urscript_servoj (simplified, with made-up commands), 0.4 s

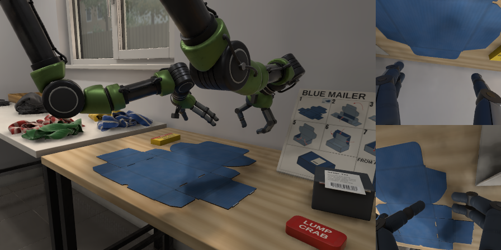R joints 3 39 57 50 -96 93, 690 -144 121, -1 17 -98, 0 -98 -17, 45, tips 0 -32 129, 12 30 131, -12 30 131. L joints -27 13 92 -51 -84 -53, 658 65 138, 71 -9 -70, 6 100 -6, 126, tips 0 75 145, 12 -74 147, -12 -74 147. Torso joints 643. Base. Camera -135 -561 330, 74 64 -21, 65 -76 1
right: servoj([0.0506, 0.6763, 0.9901, 0.8763, -1.6715, 1.6151])
right: rq_move(164)
right: set_thumb([0.000, -0.032, 0.129])
right: set_index([0.012, 0.030, 0.131])
right: set_middle([-0.012, 0.030, 0.131])
left: servoj([-0.4631, 0.2292, 1.6071, -0.8887, -1.4697, -0.9217])
left: rq_move(0)
left: set_thumb([0.000, 0.075, 0.145])
left: set_index([0.012, -0.074, 0.147])
left: set_middle([-0.012, -0.074, 0.147])
set_torso([0.643])
set_base([0.000, 0.000, 0.0000])

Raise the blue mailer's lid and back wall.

right: servoj([0.0505, 0.6784, 0.9833, 0.8763, -1.6682, 1.6116])
right: rq_move(162)
right: set_index([0.012, 0.031, 0.130])
right: set_middle([-0.012, 0.031, 0.130])
left: servoj([-0.4633, 0.2286, 1.6046, -0.8888, -1.4669, -0.9185])
set_torso([0.599])
